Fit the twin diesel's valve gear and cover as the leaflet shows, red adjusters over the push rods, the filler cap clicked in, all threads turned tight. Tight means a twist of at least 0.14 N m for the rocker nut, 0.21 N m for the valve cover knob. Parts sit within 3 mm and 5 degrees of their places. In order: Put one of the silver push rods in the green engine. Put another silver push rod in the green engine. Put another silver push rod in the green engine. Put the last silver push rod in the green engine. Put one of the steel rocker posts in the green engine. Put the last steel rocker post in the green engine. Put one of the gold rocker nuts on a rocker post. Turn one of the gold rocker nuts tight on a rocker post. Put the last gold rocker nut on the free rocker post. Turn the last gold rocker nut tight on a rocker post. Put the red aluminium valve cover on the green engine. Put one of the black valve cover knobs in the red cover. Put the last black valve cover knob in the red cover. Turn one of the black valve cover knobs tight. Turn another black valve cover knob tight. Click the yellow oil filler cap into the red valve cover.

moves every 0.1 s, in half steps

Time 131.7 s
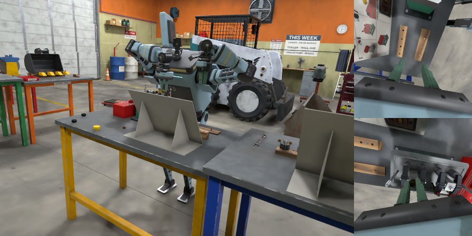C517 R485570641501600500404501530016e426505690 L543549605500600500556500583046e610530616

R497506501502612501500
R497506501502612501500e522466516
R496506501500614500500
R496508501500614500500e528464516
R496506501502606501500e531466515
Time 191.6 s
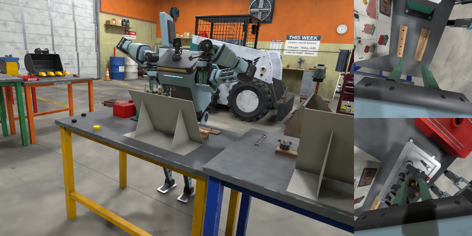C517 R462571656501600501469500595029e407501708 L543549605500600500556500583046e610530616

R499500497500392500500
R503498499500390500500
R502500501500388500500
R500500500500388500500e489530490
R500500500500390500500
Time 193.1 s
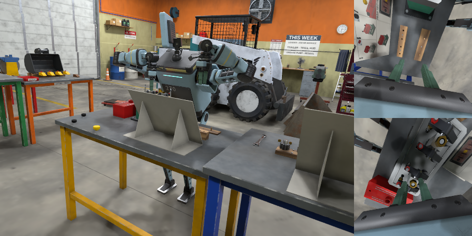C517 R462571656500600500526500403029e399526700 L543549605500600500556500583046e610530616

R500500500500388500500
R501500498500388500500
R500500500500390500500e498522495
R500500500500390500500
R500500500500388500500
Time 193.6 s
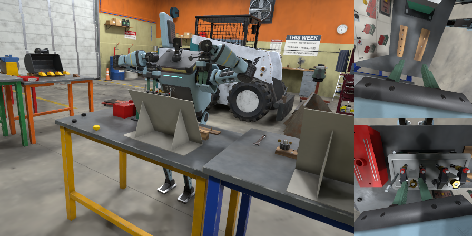C517 R462571656500600501596500474029e399532698 L543549605500600500556500583046e610530616

R500500500500388500500e500518494
R500500500500410500500
R500500500498454499500
hold
hold
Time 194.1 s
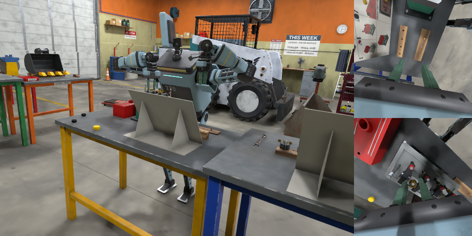C517 R462571656500600500597500525029e399535697 L543549605500600500556500583046e610530616

hold
R500500500502500501471
hold
hold
hold
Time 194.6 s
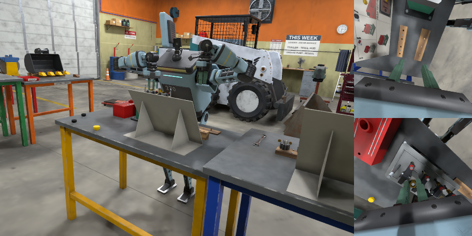C517 R462571656500600501597500525017e400535697 L543549605500600500556500583046e610530616

R500500500500522500500e499476508
R500500500500564500500e500456513
R500500500500596500500
R500500500500608500500e501472509
R500500500500610500500
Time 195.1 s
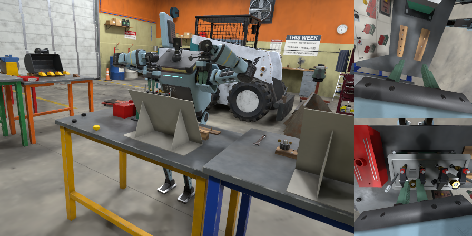C517 R462571656501600501589500455016e399527699 L543549605500600500556500583046e610530616

R500500500500610500500
R500500500500610500500e504474508
R500500500500610500500
R498500499502610501500e506470508
R497500501502606501500e505482504
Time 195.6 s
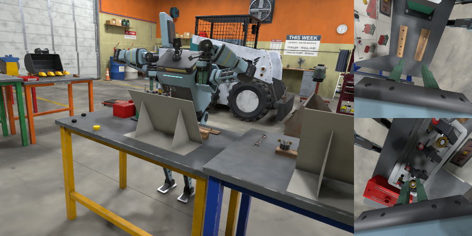C517 R462571656501600500508500400016e400521701 L543549605500600500556500583046e610530616

R497500501501606503500
R497500501501606503500
R499500502502608501500e506476506
R497500501502610501500
R499500502502612501500e509468510
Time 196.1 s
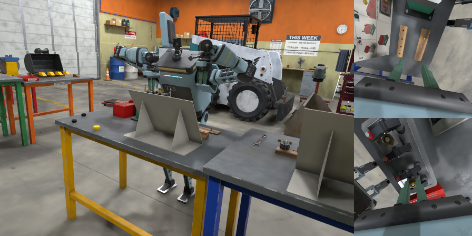C517 R462571656500600500420500440016e401516703 L543549605500600500556500583046e610530616

R499500502502610501500
R499500502502608501500e511468510
R499500502502610501500
R499500502502610501500e514468509
R499500502502610501500
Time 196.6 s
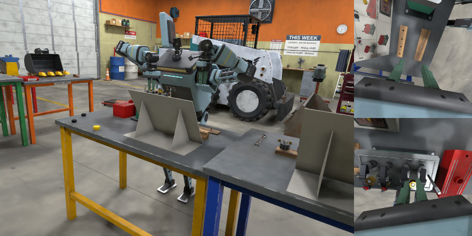C517 R462571656500600500407500538016e404507706 L543549605500600500556500583046e610530616

R499500502502610501500e518466510
R499502504502610501500
R499502502502594501500e518468510
R499500502502552501500
hold
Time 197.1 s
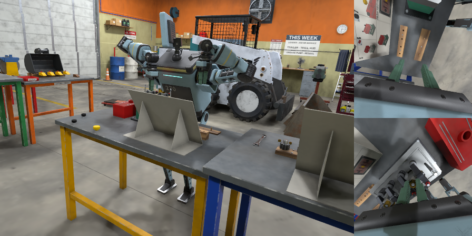C517 R462571656500600500456500590016e408499708 L543549605500600500556500583046e610530616

hold
hold
R499500502500502500521
hold
hold
R500500500
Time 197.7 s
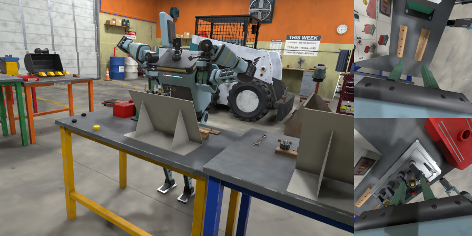C517 R462571656501600500457500590037e408499708 L542549605500600500556500583046e610530616

R499494502500498500500
R497476508500492500500e488510504
R494466523500478500500e469528508
R485476548500454500500e450540523
R476490568500432500500
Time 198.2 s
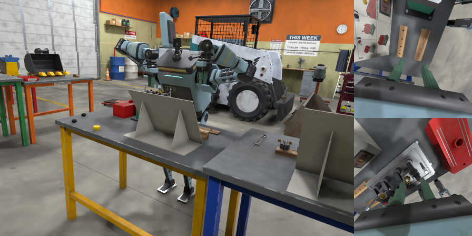C517 R461566661500600500441500581037e402504711 L543549604500600500556500583046e610530616

R467500575500420500500
R461510573500416500500
R457526568502414501500
R452540559502414501500e452550553
R447552555500414500500e453556562
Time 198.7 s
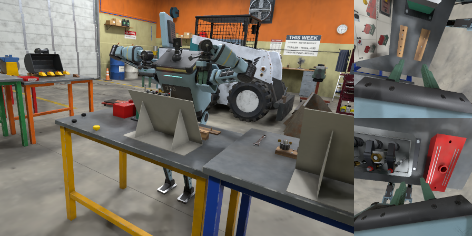C517 R450571680500600500401500516037e387516725 L543549605500600500556500583046e610530616

R440558549500416500500e454560569
R434560542500416500500
R428560536500414500500
R424560530499416502500
R426554523499422502500
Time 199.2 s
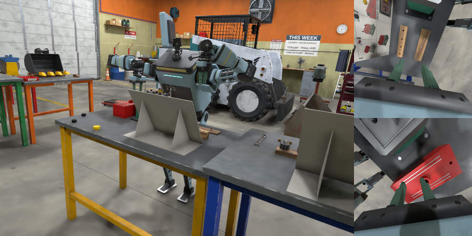C517 R431587691500600500419500441037e377534746 L542549605500600500556500583046e610530616

R437544516501436503500
R454530509501454503500
R478514503
R494504500500494500500
hold
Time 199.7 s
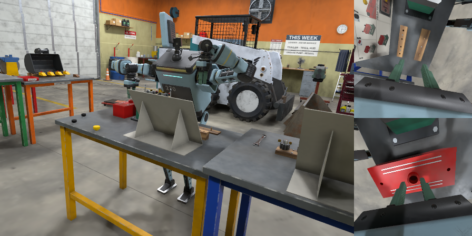C517 R421594693500600500444500417037e376540756 L543549605500600500556500583046e610530616

hold
R500500500500502500521
hold
hold
hold
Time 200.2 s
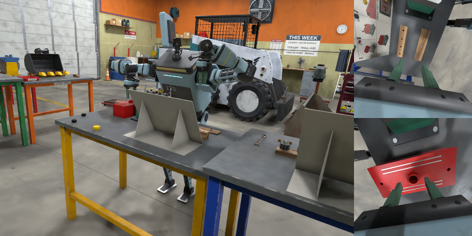C517 R421594693500600500443500418058e376540756 L543549605500600500556500583046e610530616

R501506498
R501526498e499504497
R499540497
R498538499
R500528500
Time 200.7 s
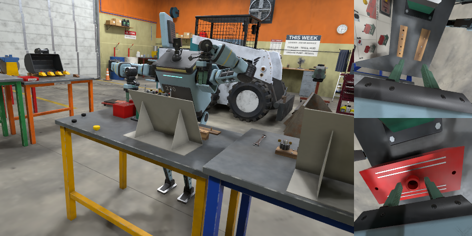C517 R421602693500600500443500418058e376542755 L543549605500600500556500583046e610530616

R502514501
hold
hold
R498500499500498500460
R498500499500498500460
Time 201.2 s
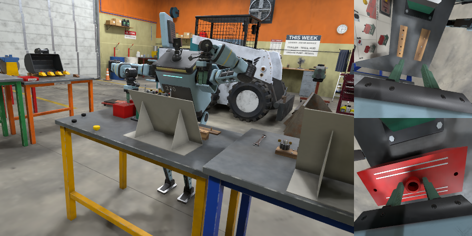C517 R421603693500600500444500417042e376543755 L543549605500600500556500583046e610530616

R500500500500500500460
R500500500500502500464
R500498500
R503474497500504500500
R505442491500508500500
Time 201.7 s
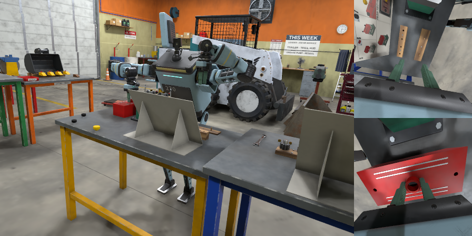C517 R421600693500600501442501418036e376542755 L542549605500600500556500583046e610530616

R508414477497512501500
R511398468497516501500e508450465
R511394462499518502500e510440459
R511394462499518502500e511442462
R511400462497518501500e515446465
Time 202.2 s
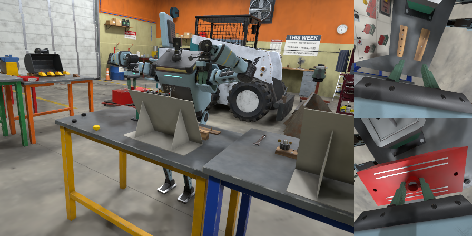C517 R424574684500600501430501429036e378530746 L542549604500600500556500583046e610530616

R511400462497520501500e518450460
R513400462497520501500e522448461
R514400460498520499500e525444464
R514400460498522499500e530444464
R513402462499522502500e532446463
